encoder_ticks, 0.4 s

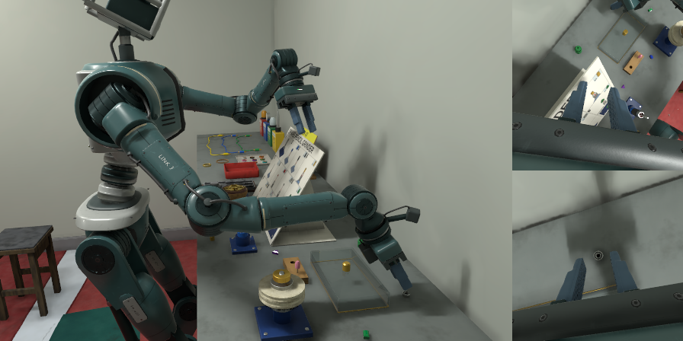R joints 42 31 -27 60 -142 63 5, 648 -373 848, 49 0 -87, 0 -100 0, 36. L joints 73 11 -51 92 -113 97 7, 503 -39 1122, 23 -42 -88, -87 -49 0, 30. Torso joints 441. Base. Camera 294 -1113 1320, 6 96 -28, 100 -7 -3
2531,2406,1735,2729,435,2767,2104,36,2878,2175,1472,3096,763,3149,2127,30,441,0,0,2048

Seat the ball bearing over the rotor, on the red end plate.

2569,2359,1721,2593,438,2694,2054,36,2878,2175,1472,3097,763,3149,2127,30,441,0,0,2048
